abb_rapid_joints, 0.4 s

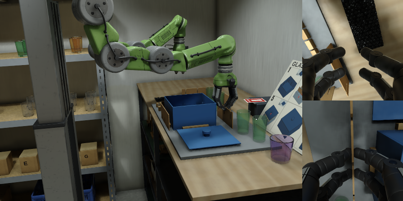R joints -17 17 52 32 136 125 -27, 587 -42 81, 0 0 -100, -100 0 0, 0, tips 18 -6 146, 18 7 146, -18 7 146, -18 -6 146. L joints 26 2 69 48 105 165 -31, 498 399 171, 0 0 -100, 34 94 0, 22, tips 18 19 147, 18 -19 146, -18 -19 146, -18 19 147. Torso joints 815. Base. Camera 134 -1187 452, 12 96 -26, 99 -14 -5
T_ROB_R: MoveAbsJ [-17.0,17.2,51.8,31.7,136.2,124.9,-26.8], vmax, fine, tool0;
T_ROB_R: g_MoveTo 0.0;
T_ROB_R: Set_thumb [18.4,-6.4,145.8];
T_ROB_R: Set_index [18.4,7.5,145.8];
T_ROB_R: Set_middle [-18.4,7.4,146.1];
T_ROB_R: Set_ring [-18.4,-6.5,145.9];
T_ROB_L: MoveAbsJ [25.8,1.6,68.7,48.3,104.8,165.1,-31.1], vmax, fine, tool0;
T_ROB_L: g_MoveTo 21.8;
T_ROB_L: Set_thumb [18.4,19.0,146.5];
T_ROB_L: Set_index [18.4,-18.8,146.4];
T_ROB_L: Set_middle [-18.4,-18.7,146.5];
T_ROB_L: Set_ring [-18.4,18.6,146.5];
Set_torso [814.7];
Set_base [0.0,0.0,0.0];

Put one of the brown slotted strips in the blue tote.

T_ROB_R: MoveAbsJ [-17.1,16.9,54.3,31.2,134.5,127.7,-28.5], vmax, fine, tool0;
T_ROB_R: Set_thumb [18.4,8.8,139.1];
T_ROB_R: Set_index [18.4,-13.2,135.1];
T_ROB_R: Set_middle [-18.4,-15.0,134.3];
T_ROB_R: Set_ring [-18.4,15.1,134.4];
T_ROB_L: MoveAbsJ [25.8,1.5,68.8,48.3,104.8,165.1,-31.1], vmax, fine, tool0;
T_ROB_L: g_MoveTo 22.3;
T_ROB_L: Set_thumb [18.4,19.3,146.4];
T_ROB_L: Set_index [18.4,-19.1,146.5];
T_ROB_L: Set_middle [-18.4,-19.2,146.3];
T_ROB_L: Set_ring [-18.4,19.0,146.2];
Set_base [-0.2,0.1,0.0];
